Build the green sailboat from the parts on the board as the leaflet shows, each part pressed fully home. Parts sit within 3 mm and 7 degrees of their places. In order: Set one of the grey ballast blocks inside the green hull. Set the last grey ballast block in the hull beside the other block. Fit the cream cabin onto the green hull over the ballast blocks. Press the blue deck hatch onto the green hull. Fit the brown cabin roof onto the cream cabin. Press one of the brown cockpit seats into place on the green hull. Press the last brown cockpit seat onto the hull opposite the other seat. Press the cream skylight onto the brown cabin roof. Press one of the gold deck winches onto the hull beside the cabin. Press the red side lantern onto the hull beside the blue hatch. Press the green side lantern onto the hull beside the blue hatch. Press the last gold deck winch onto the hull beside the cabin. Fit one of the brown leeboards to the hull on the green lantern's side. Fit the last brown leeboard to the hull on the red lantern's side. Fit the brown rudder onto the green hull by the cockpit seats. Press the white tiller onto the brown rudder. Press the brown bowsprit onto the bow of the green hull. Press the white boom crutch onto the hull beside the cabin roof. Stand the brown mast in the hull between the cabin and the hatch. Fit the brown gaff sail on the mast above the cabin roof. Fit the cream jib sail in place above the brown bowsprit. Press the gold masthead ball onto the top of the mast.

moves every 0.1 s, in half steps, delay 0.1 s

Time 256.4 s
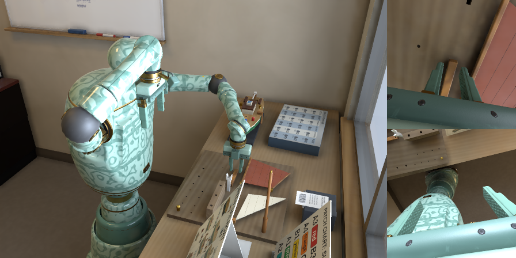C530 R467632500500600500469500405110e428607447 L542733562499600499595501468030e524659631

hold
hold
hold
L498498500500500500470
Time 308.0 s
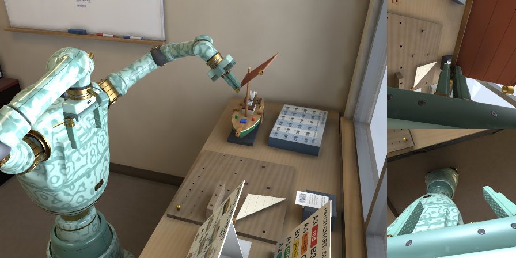C530 R423632471500600500468501405110e384608419 L545642590569568475564427479007e456631648

L531468608490498467500
L531472608490498467500
L531474608490498467500
L532480611490500467500
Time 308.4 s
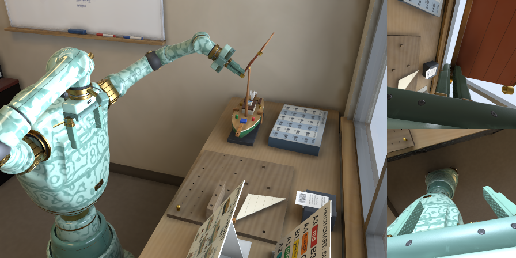C530 R423632471500600500468501405110e384608419 L552636612583549472546413485007e447640658

L532484613491500465500
L531490610490498467500
L529494610490498467500
L527500606490500467500
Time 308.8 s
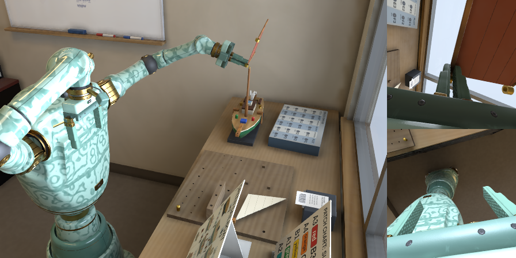C530 R423632471500600500468500405110e384608419 L559634635591526469525403492007e441646662

L524506601490500469500
L521512588491498474500
L518516571494498478500
L514520554495500483500
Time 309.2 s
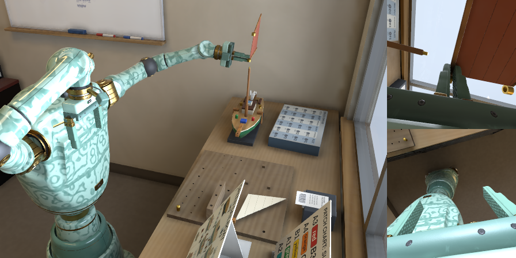C530 R423632471500600500468500405110e384608419 L564636654595507468506400498007e441649663

L508524538497500487500
L505524524498500491500
L502520511
L499510504
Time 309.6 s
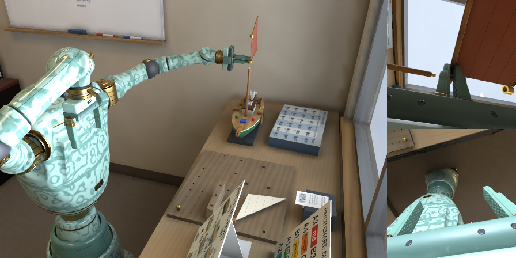C530 R423632471500600500468500405110e384608419 L566642660595500468500400500007e443651662

hold
hold
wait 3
L499498496
hold
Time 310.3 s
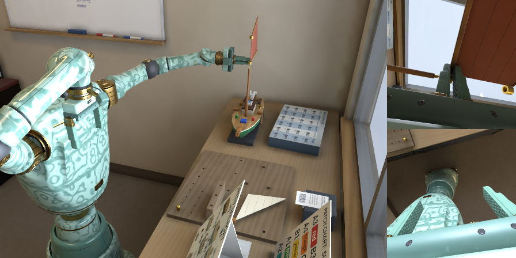C530 R423632471500600500468500405110e384608419 L566642660595500468500400500007e442651662

hold
hold
hold
L500504500
L500508500
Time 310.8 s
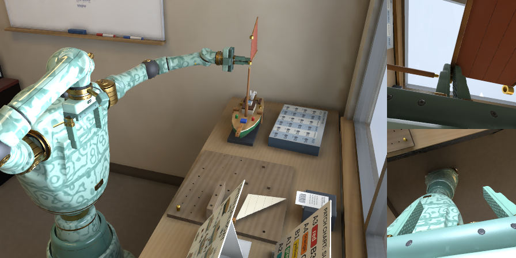C530 R423632471500600500468500405110e384608419 L566642659595500468500400500007e442651662

L500510500
L498508502
L498508502
L500508500
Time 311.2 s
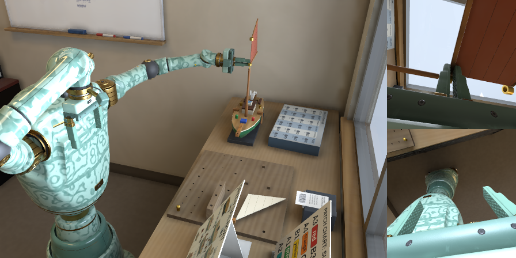C530 R423632471500600500468500405110e384608419 L566645660595500468500400500007e442652662

L500508500
L500510500
L498510500
L498510500
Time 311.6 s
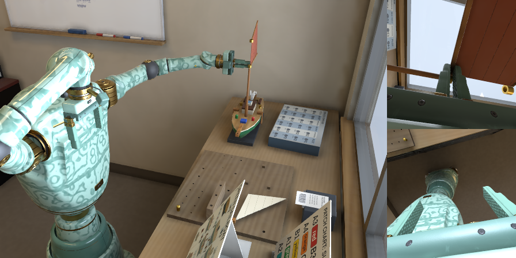C530 R423632471500600500468500405110e384608419 L566647659595500468500400500007e442652662

L498508500
L500510500
L500510500
L500514500
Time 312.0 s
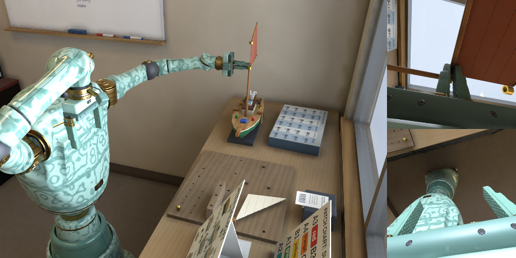C530 R423632471500600500468500405110e384607419 L566649659595499468500400501007e442653662

L500516500
L500518500
L500518500
L500518500
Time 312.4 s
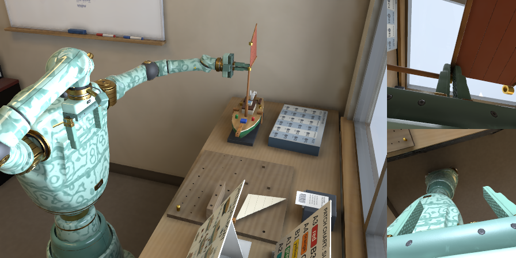C530 R423632471500600500468501405110e384608419 L566650659595499469499400502007e442653662

hold
hold
hold
L500516500
L502526502503500505500
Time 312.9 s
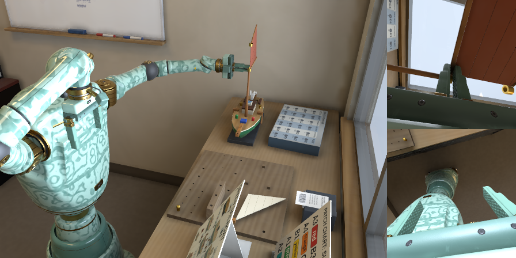C530 R423632471500600500468501405110e384608419 L566651659595499469499400502007e442654662

L502540502
L502550502505502505500
L502560502
L502566502
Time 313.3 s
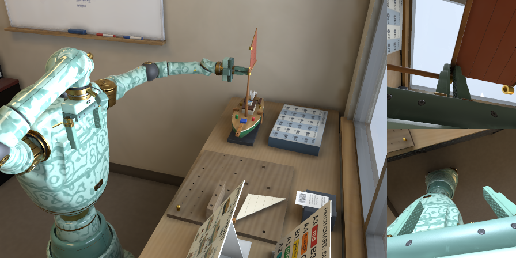C530 R423632471500600500468501405110e384608419 L566656660595500468500400501007e442655662

L502566500
L502562500
L502556500
L502548500
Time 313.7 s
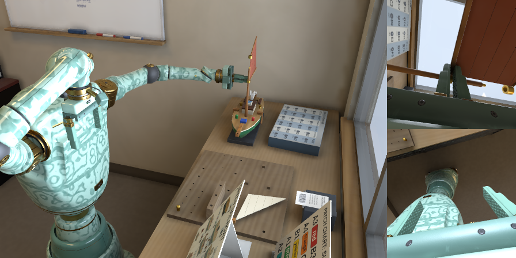C530 R423632471500600500468501405110e384608419 L566667660595500468501400501007e443657661

L502540502
L502530502
L502520500
L502514500
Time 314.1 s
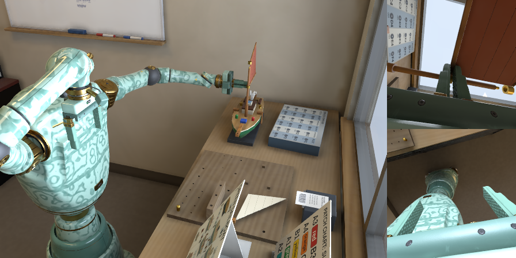C530 R423632471500600501468501405110e384608419 L566674660595501468501400501007e444659661

hold
hold
hold
L502514500
L502518500504498503500
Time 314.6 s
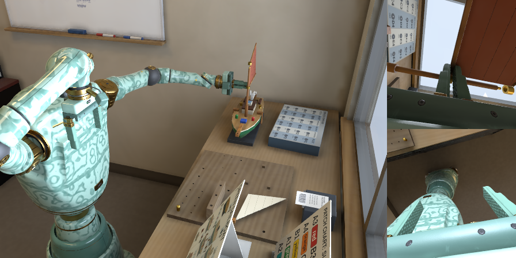C530 R423632471500600500468501405110e384608419 L566675660595501468501400501007e444660661

L502520500
L502520500
L502520500
L502522500
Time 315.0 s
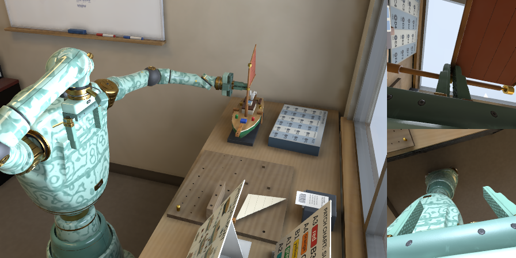C530 R423632471500600500468501405110e384608419 L566676660595501468501400500007e444660661

L502522500
L502520500
L502520500
L502520500
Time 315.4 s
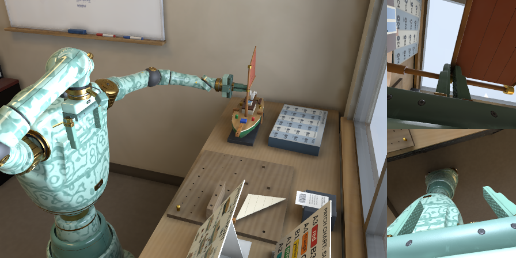C530 R423632471500600500468501405110e384608419 L566679660595501468501400501007e445661660

L502522500e507498497
L502520500
hold
L502512500504500503500
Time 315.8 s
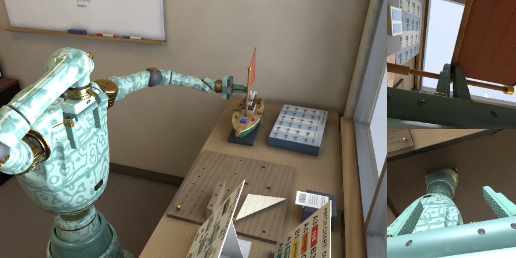C530 R423632471500600500468501405110e384608419 L566681660595501468501400500007e445661660

hold
hold
L502520500
L504530501
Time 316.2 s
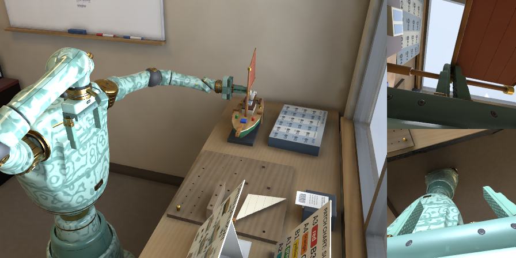C530 R423632471500600500468501405110e384608419 L566681660595501468501400500007e446661660

L504544501
L504552501
L504560501
L504560501
